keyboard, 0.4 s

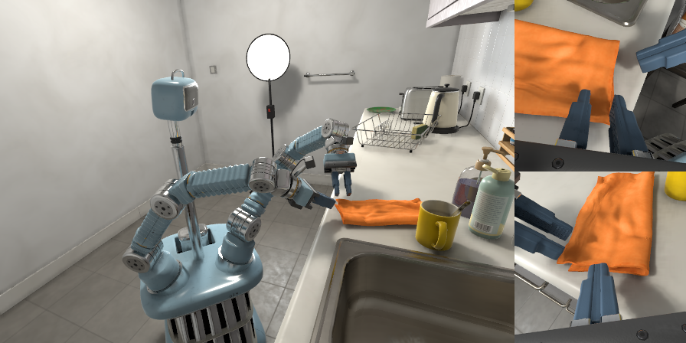R 178 403 682, 83 53 18, 21 0 -98, 0. L 236 405 749, -6 67 -74, -100 0 9, 24. Camera 1350, -3 39 92, 100 7 0

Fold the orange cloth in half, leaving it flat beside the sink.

L> a2 f9 s2
